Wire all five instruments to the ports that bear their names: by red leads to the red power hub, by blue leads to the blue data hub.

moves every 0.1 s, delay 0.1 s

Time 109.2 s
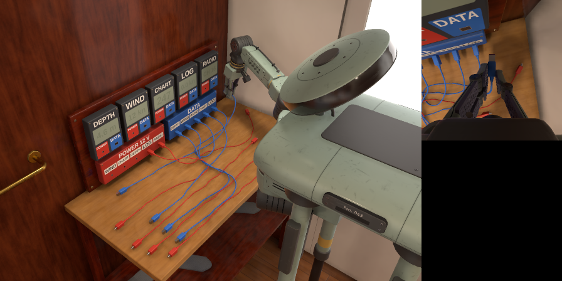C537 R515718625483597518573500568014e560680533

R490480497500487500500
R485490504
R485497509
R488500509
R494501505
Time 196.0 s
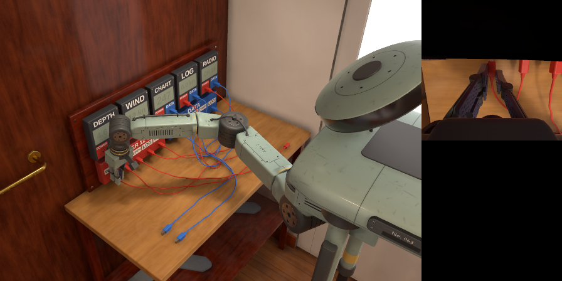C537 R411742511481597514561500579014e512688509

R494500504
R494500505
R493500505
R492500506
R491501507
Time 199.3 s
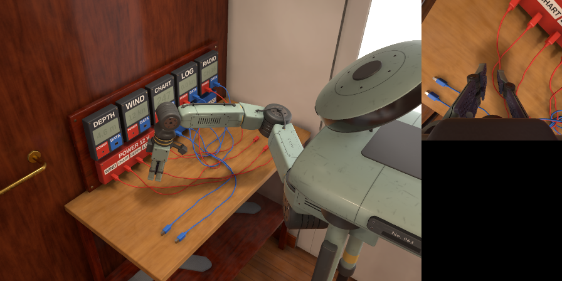C537 R454730502476597496482499598020e553689522

R544502499499470499500e538514502
R544503499499470499500e536515500
R544503498500470499500e534515498
R543505498500471499500e532515497
R542508498499471499500e531517495
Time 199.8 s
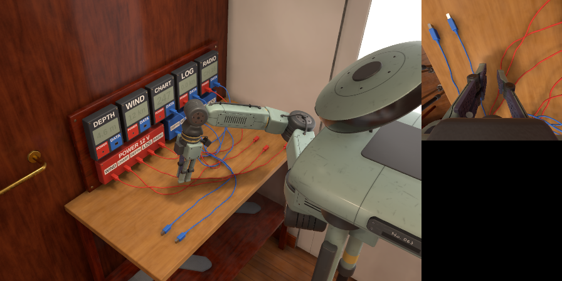C537 R475731501481597485438499578020e573697521

R536513499499476499500e527518495
R530519499500483499500e523518494
R520521499500490499500e517515495
R510519500e510511496
R504514500e505508498
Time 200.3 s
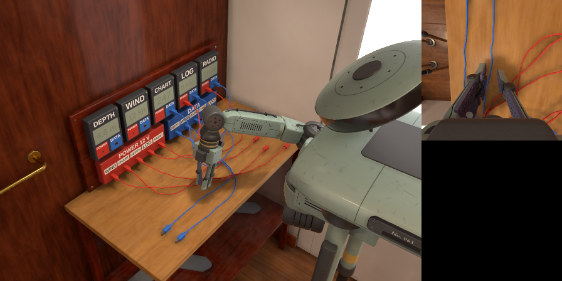C537 R488740501486597480419500559020e584705519

R500505500500500500500e501503499
R500501500
hold
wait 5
B500501500
B500505500
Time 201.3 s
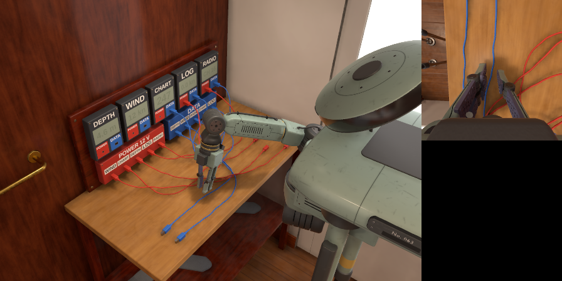C537 R488742501486597480419500559020e584706518

B500511500
B500519500
B500526500
B500532500
B500535500
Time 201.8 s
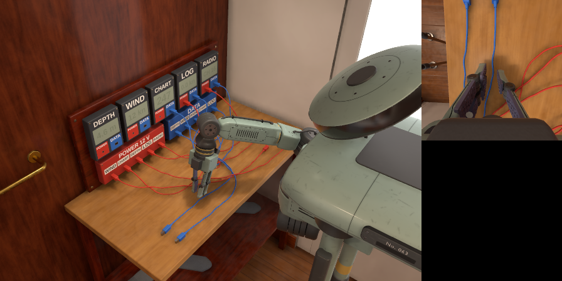C537 R482741492486597480419500559020e577706510

B499539500
B499541500
B500540500
B500539500
R500501501 B500535500
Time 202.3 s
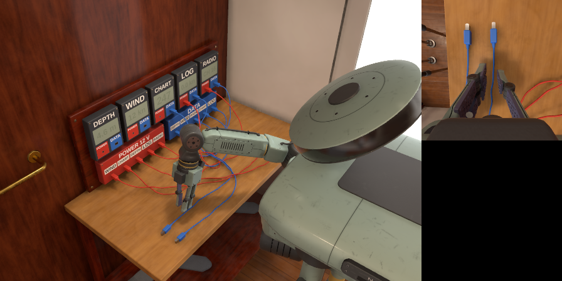C537 R469742476486597480419500559020e564706494

B499532500
B499526500
B500520500
R500500500 B500513500
hold
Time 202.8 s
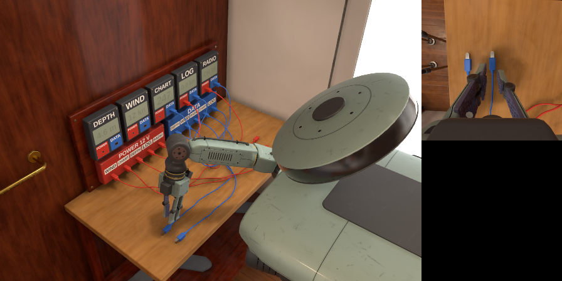C537 R461742466486597481419500559020e556706483

hold
hold
hold
hold
R499506500500499500500
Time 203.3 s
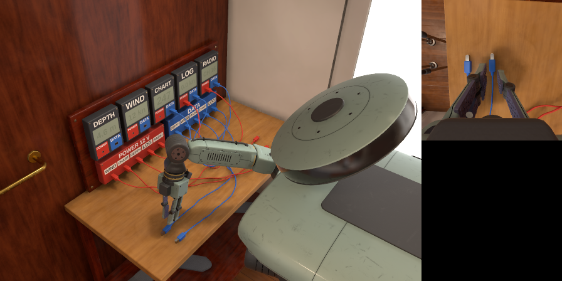C537 R461742466486597480419500559020e556706483

R498514500
R498518499500499500500
R499517499
R500515500500499500500
R500511500
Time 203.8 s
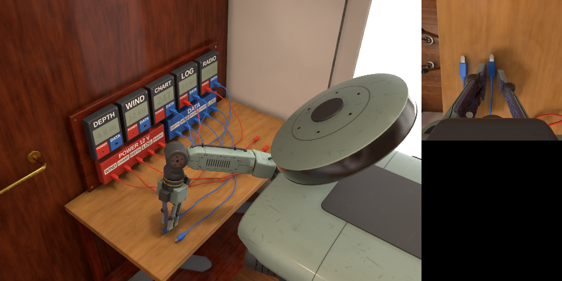C537 R460750465486597480418500557020e556711483

R501506500
hold
hold
hold
R499500500500500500480
hold
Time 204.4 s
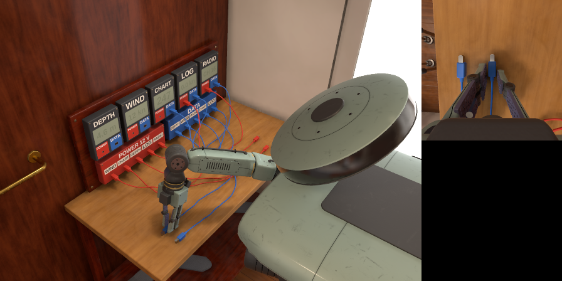C537 R460751465486597480418500557018e557712482

hold
hold
hold
hold
hold
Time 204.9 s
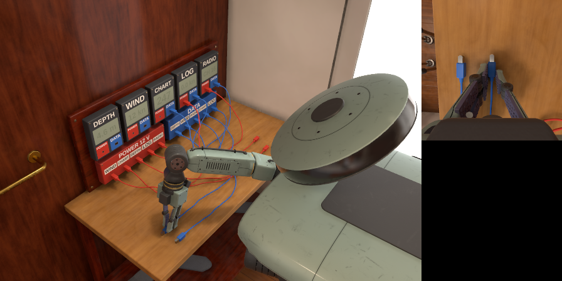C537 R460751465486597480418500557014e556712482

hold
R500494502
R499483504e498487503
R496477513504503500500
R492478525511508501500
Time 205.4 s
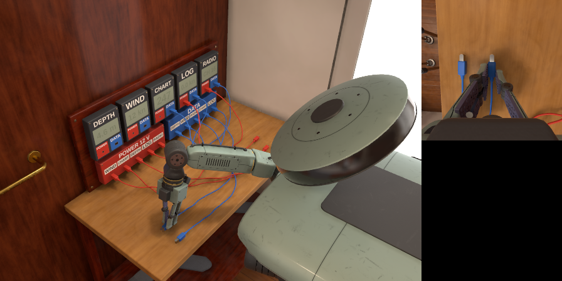C537 R459745468486597482419499558014e556708483

R489483532518513502500
R489488534523516503500
R490489532524517504500
R491488532525518504500
R492488530525518504500
